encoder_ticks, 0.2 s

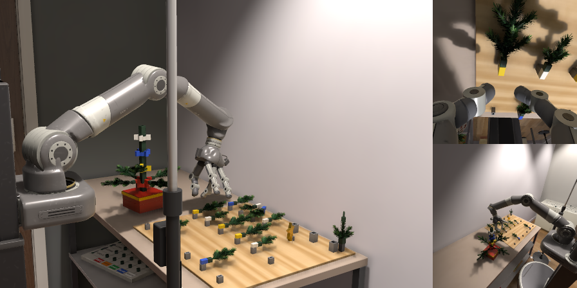R joints -15 59 7 63 -38 100 71, 626 188 871, -37 -15 -92, 20 -98 8, 26, tips 0 -26 176, 30 124 157, 0 23 178, -30 125 157. Torso joints 738. Base. Camera -204 -1408 1436, 48 85 -21, 87 -49 1
1876,2715,2132,2760,1620,3183,2859,26,0,-26,176,30,124,157,0,23,178,-30,125,157,738,0,0,2048

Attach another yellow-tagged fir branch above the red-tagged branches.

1883,2744,2126,2746,1648,3163,2905,26,0,-26,176,30,124,157,0,24,178,-30,125,157,738,0,0,2048
